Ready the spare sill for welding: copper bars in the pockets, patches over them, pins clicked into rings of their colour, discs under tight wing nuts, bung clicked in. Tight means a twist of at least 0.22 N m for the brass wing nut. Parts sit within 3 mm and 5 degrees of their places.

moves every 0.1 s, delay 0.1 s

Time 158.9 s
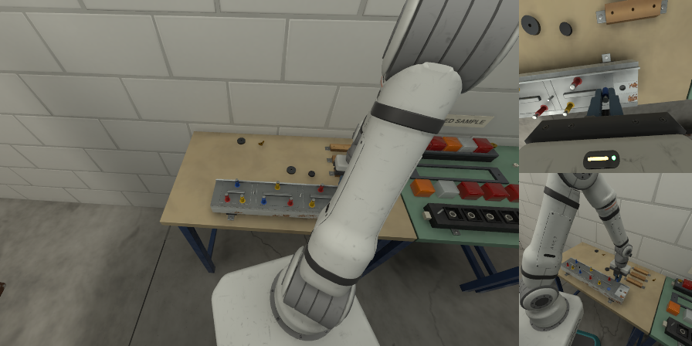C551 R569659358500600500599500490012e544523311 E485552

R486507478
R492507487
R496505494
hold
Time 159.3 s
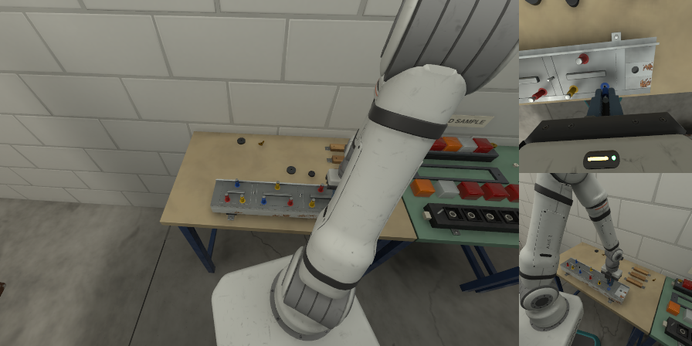C551 R562662348500600500600500493012e542521308 E485552

R500500500
hold
hold
hold
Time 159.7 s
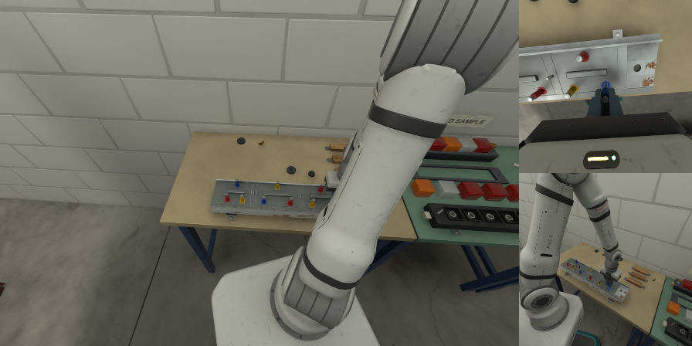C551 R562662348500600500600500493012e542521308 E485552

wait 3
R500505500
R501510499
R501512499
R500510499
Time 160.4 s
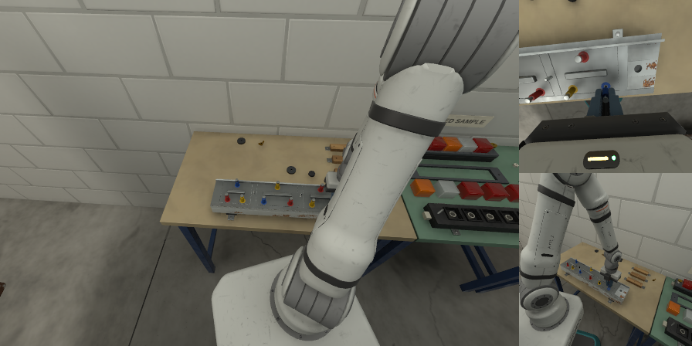C551 R562664348500600500600500493012e543522310 E485552

R500509500
R500509500
R500510500
R500511500
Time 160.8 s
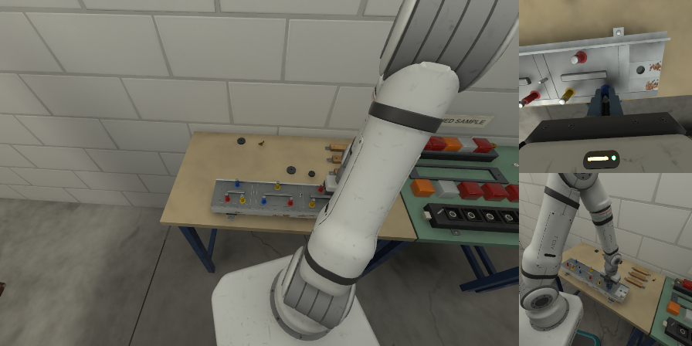C551 R562668348500600500600500492012e545524313 E485552

hold
hold
R500503500
R500500500
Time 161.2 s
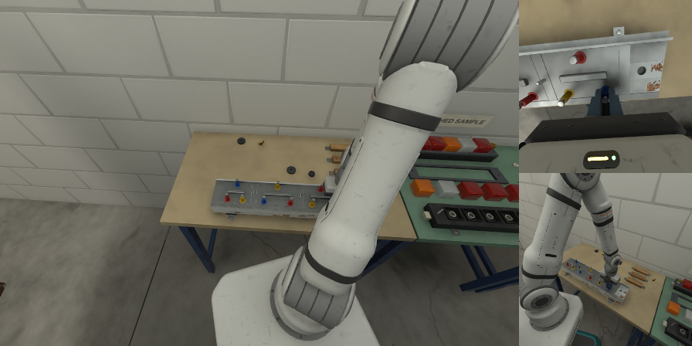C551 R562669348500600501600500492012e545525314 E485552

hold
hold
R500499500500500500510
hold
hold
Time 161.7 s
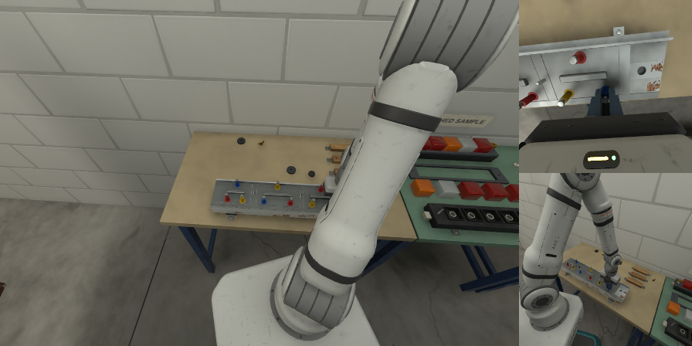C551 R562669347500600500600500492012e545525314 E485552

hold
R500500500
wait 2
R499492502500499500500
R497485505500496500500
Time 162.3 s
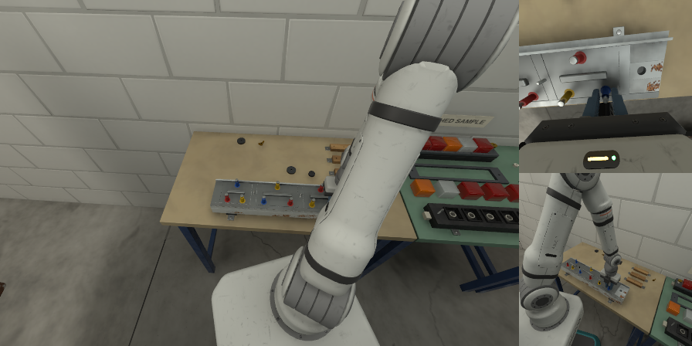C551 R562668347500600500600500493022e545525314 E485552

R492485514500488500500
R486491524500479500533
R482496534500472500500
R478498538500468500500
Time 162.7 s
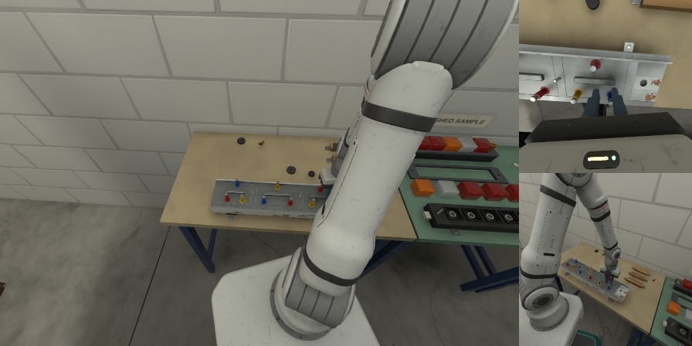C551 R558663355500600500599500514024e541523312 E485552

R477499539500466500500
R477500540500466500500
R477501540500466501500
R477502539500466501500
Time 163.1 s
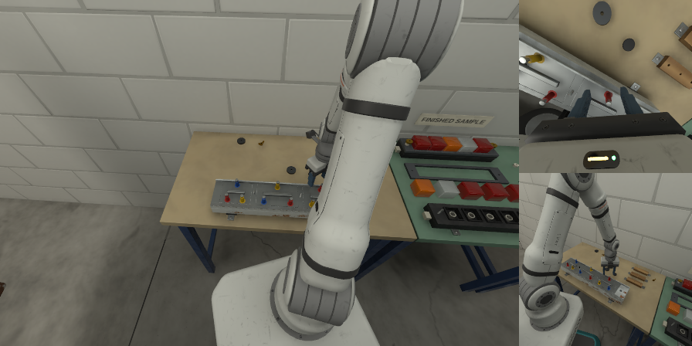C551 R548663371500600500581500558055e536526320 E485552

R478510538500467501500
R479518537501469500500
R480525536501470500500
R480527534500471500500
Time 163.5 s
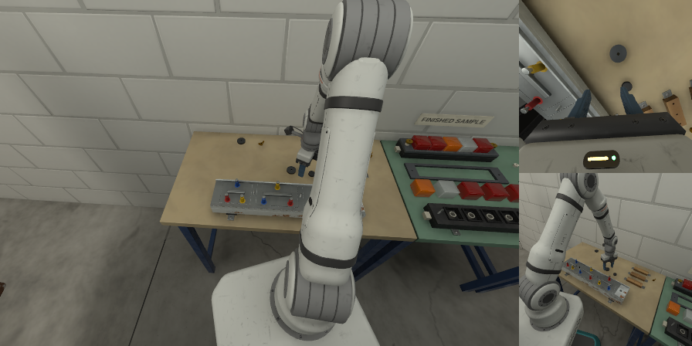C552 R539668387500600500546500589055e532533331 E485552

R483526530500474500500
R486523525501478501500
R490518517501485501500
R494513510501492500500
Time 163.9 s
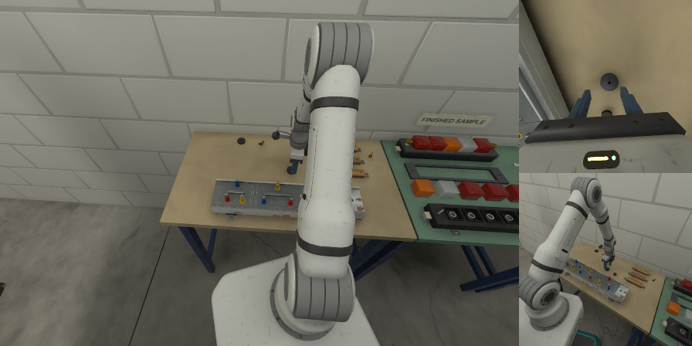C552 R532679398500600500512500599055e529543344 E485552

R498507504500497500500
R500502501500499500500
hold
hold
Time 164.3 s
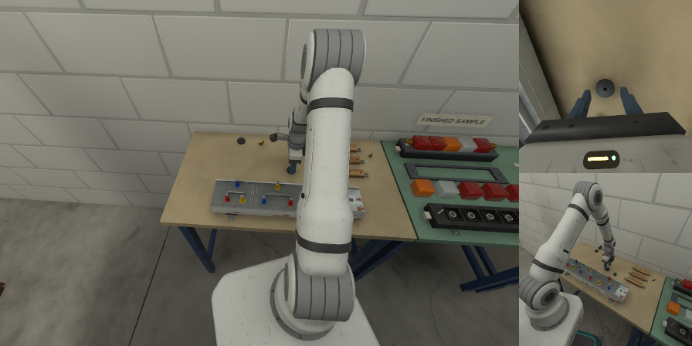C551 R531681400500600500507500600055e528546347 E485552

hold
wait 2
R499505500
R499510500
R500511500
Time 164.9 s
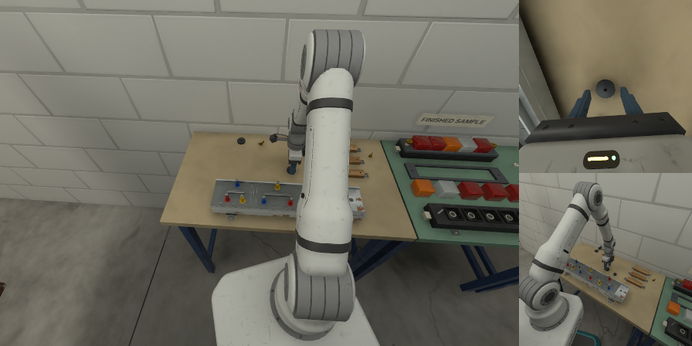C551 R531683400500600500507500600055e528547347 E485552

R500508500
R500506500
R500504500
R500502500
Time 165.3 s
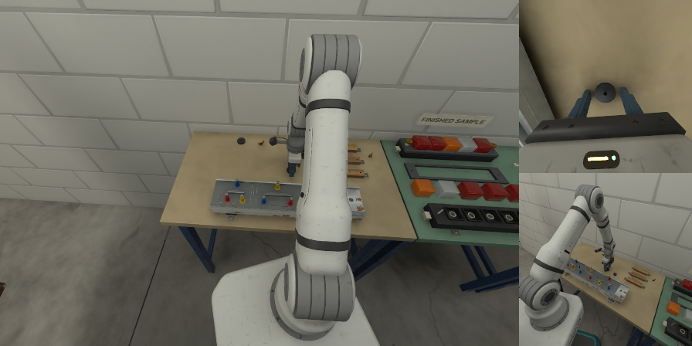C551 R531686400500600500507500600055e528549349 E485552

hold
R500500500500500500460
R500500500500500500460
R500500500500500500460
R500499500500500500460
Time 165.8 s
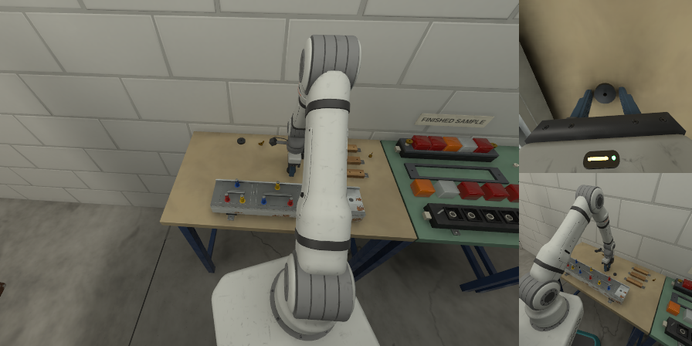C552 R531686400500600500507500600045e528550350 E485552

R500499500500500500463
hold
hold
hold
R500491499
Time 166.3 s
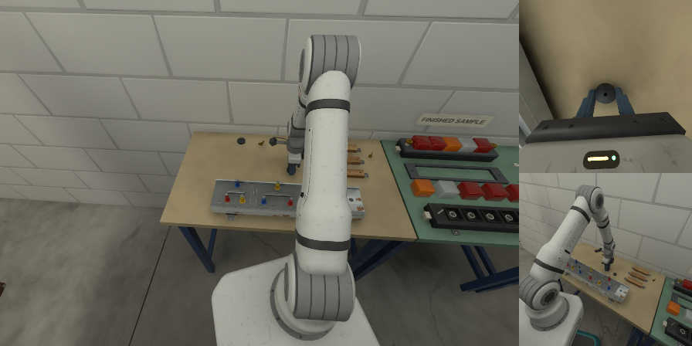C551 R531686400500600499507501600036e528549350 E485552

R500481496
R500472485
R499468474
R499466464
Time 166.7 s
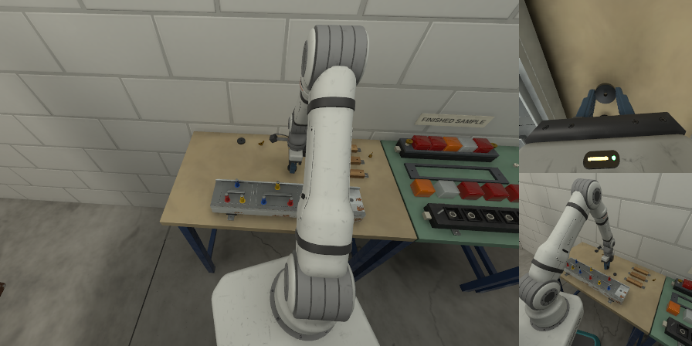C552 R531678396500600500507500600036e528544345 E485552

R499466458
R499469454
R498472453
R498480452
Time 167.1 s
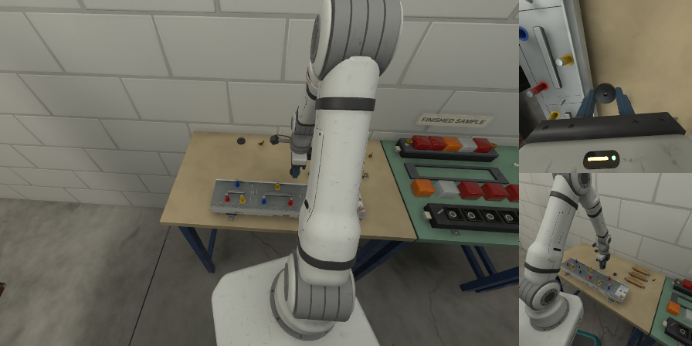C551 R531665379500600500507500600036e527531329 E485552

R499487453
R499495460
R499500470
R499507483
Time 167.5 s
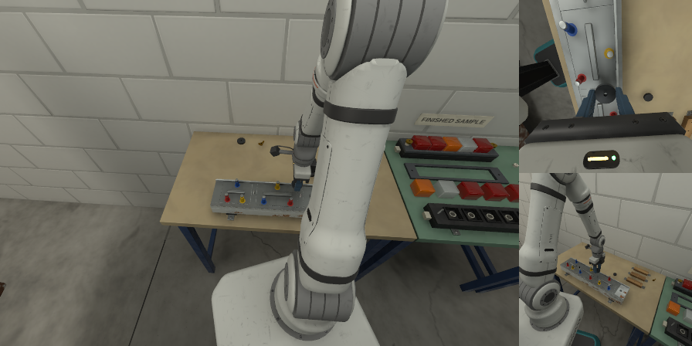C551 R530660362500600500507500600036e527522314 E485552

R500511492
R500509498
hold
hold
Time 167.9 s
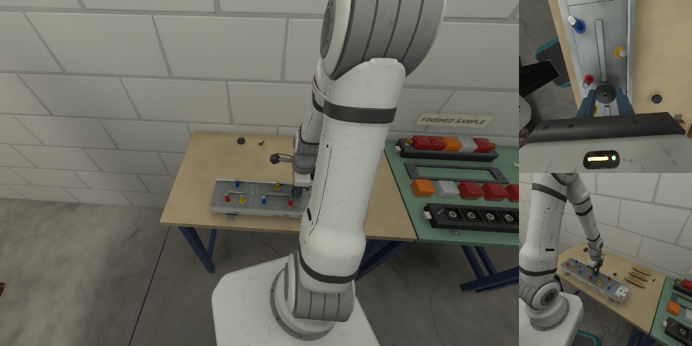C552 R530664358500600499507501600036e527523314 E485552

hold
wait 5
R501500499
R503500499
R505501499
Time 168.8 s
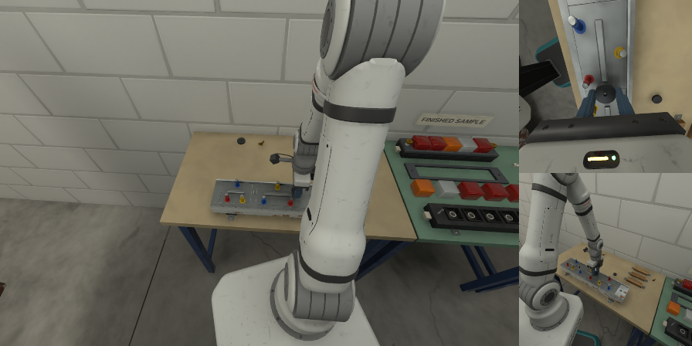C551 R530664358500600500507500600036e527523315 E485552

R506501500
R505501500
R505501500
R505501499
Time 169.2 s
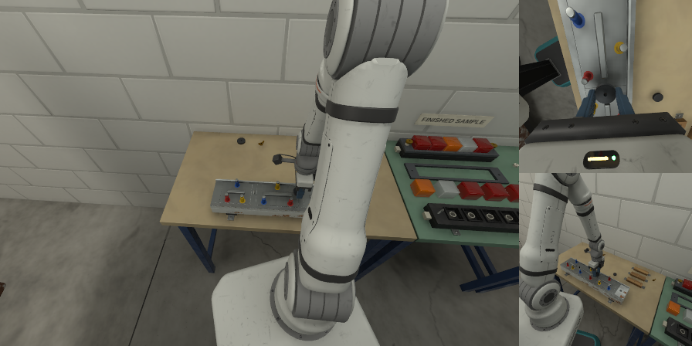C551 R532664358500600499507501600036e528523315 E485552

R505501499
R504502499
R502504500
R501505500
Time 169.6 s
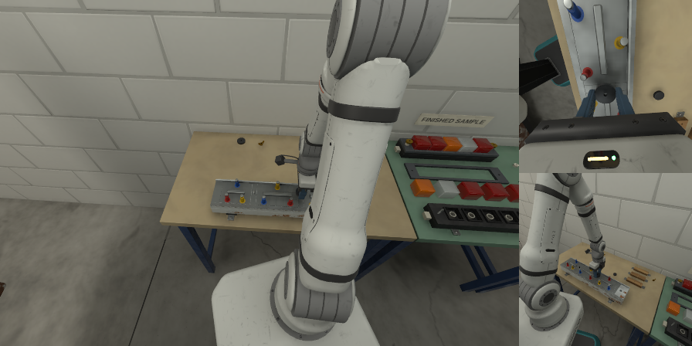C551 R534665358500600500507500600036e529523316 E485552

R500505500
R500504500
R500504500
R500505500
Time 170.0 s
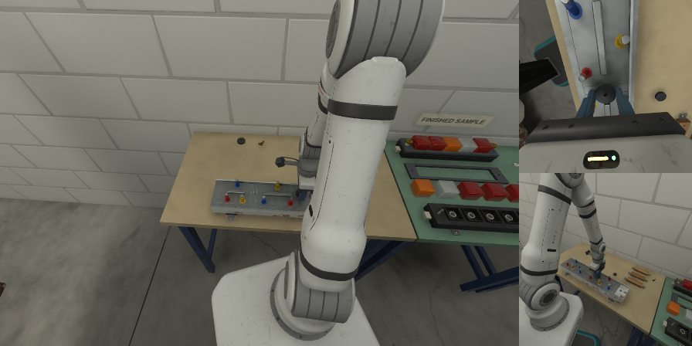C551 R534667358500600499507501600036e529524318 E485552

R500505500
R500505500
R500505500
R500505500
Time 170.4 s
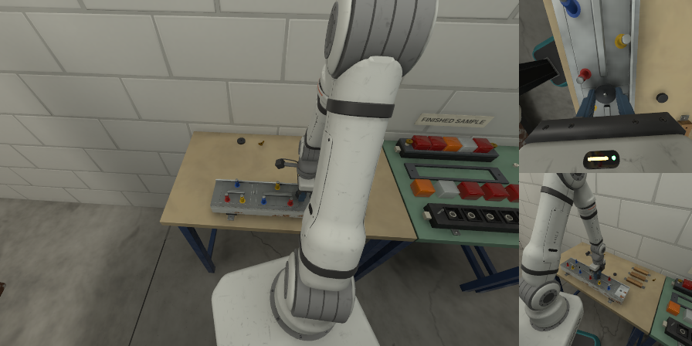C551 R534669358500600499507501600036e530525320 E485552

R500504499
R500503499
hold
hold
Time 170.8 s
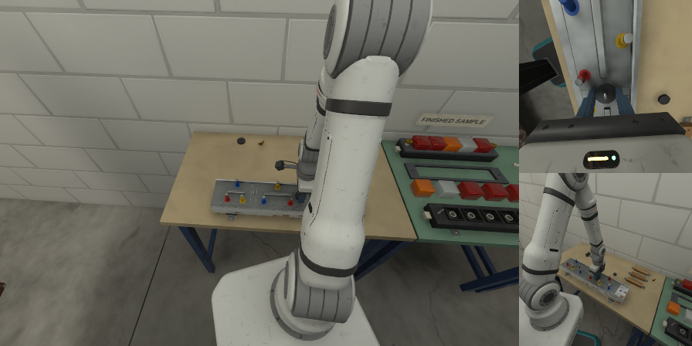C551 R534671358500600500507500600036e530526322 E485552

R500500500
hold
hold
hold
R500500500500500500511
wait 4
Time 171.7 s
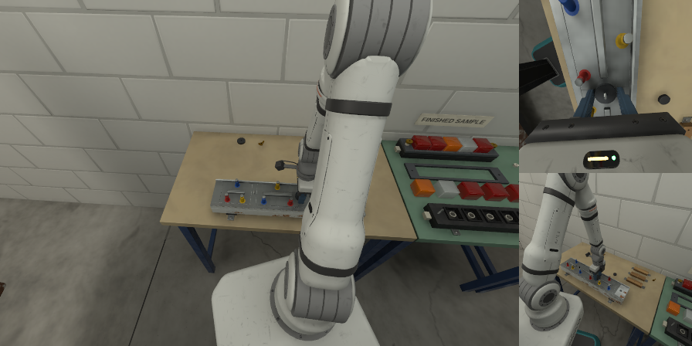C551 R534671358500600500507500600047e530526322 E485552

hold
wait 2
R500491500
R499481501500501500508
R495473506500503500500
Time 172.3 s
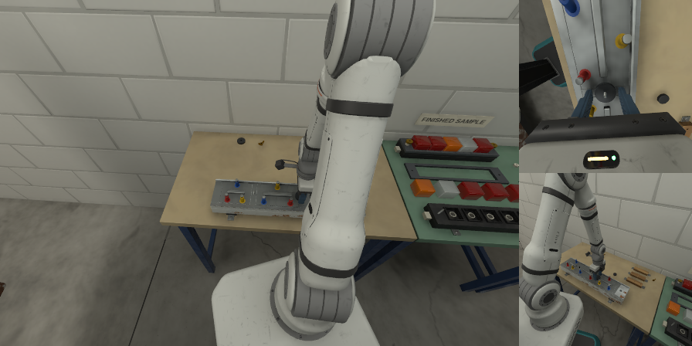C552 R534669358500600499507501600047e530526320 E485552

R490472514500506500500
R483479526500511500500
R478489535500516500500
R474497540500518500500
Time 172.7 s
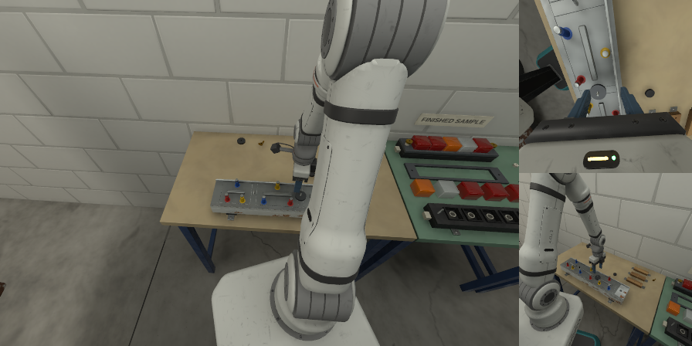C551 R529659365500600500519500598055e527522314 E485552

R472501542500519500500
R472505542500519500500
R472508541500519500500
R472511541500519500500
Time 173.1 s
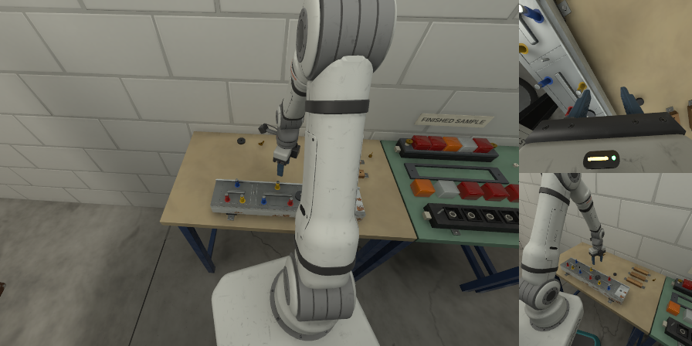C551 R518660383500600499545501589055e522527323 E485552

R472512541501519501500
R473513541501519501500
R473512541501518500500
R473512541500518500500
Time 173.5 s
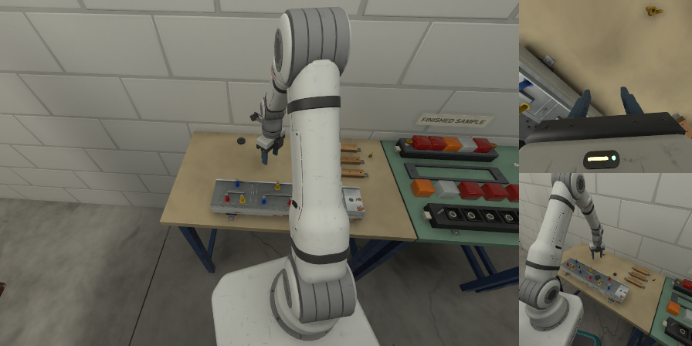C551 R506665399500600499568501574055e516536336 E485552

R472512541500519500500
R473513541501519500500
R472513541501518500500
R472513541501518500500
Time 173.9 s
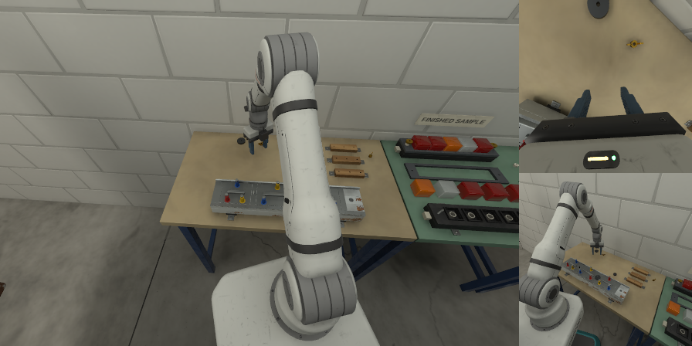C552 R495670417500600499585500553055e509548347 E485552

R472512541501519500500
R473512541501519500500
R474512540501518500500
R476512536500516500500
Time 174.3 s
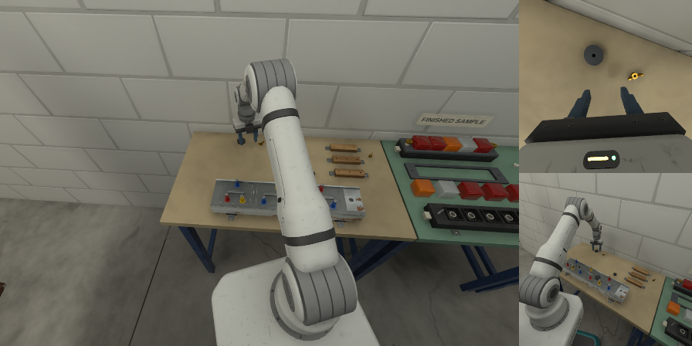C551 R484675431500600500595500532055e503563357 E485552

R480511530500514501500
R486510521501510501500
R492509513501506500500
R496506506
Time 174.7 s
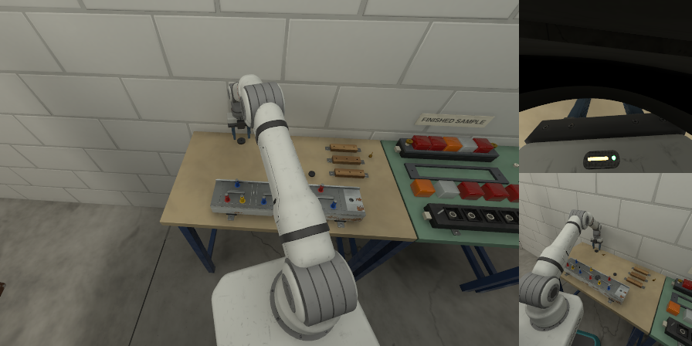C552 R476680444500600499599500512055e499580364 E485552

hold
hold
hold
hold
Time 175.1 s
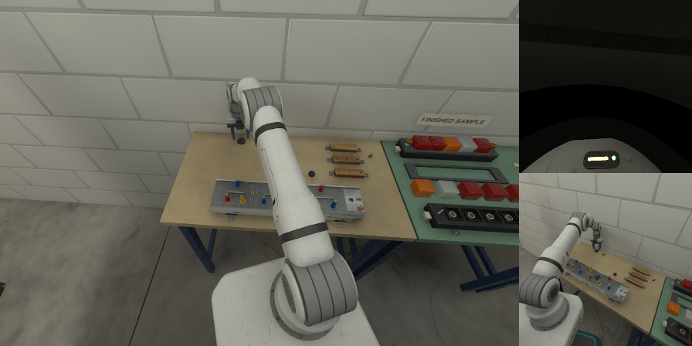C551 R475681446500600500599500510055e498583365 E485552

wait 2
R500505500
R500510499
R500511499
R500508499
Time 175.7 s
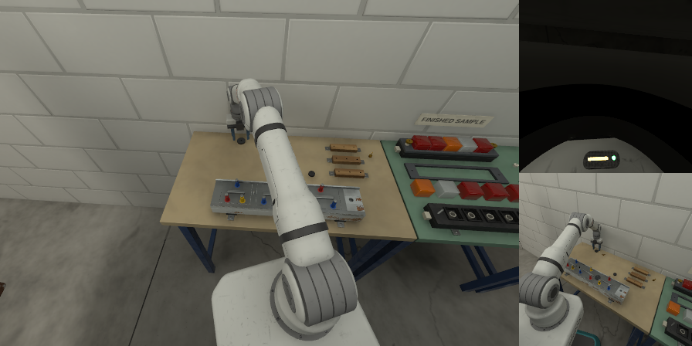C552 R475683445500600500599500510055e498584365 E485552

R500506500
R500504500
R500502500
hold
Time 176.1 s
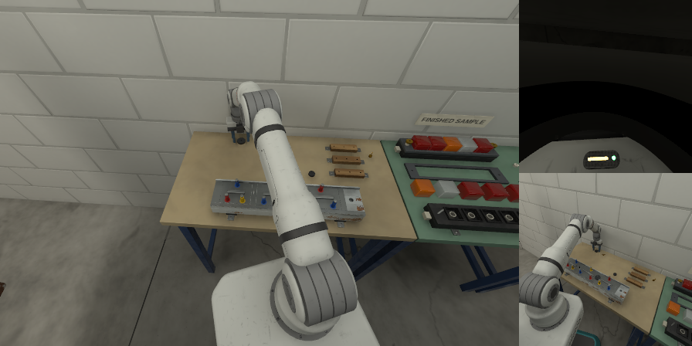C551 R475686445500600500599500510055e498585365 E485552

R501500500500500500460
R500499500500500500460
R500499500500500500460
R500499500500500500460
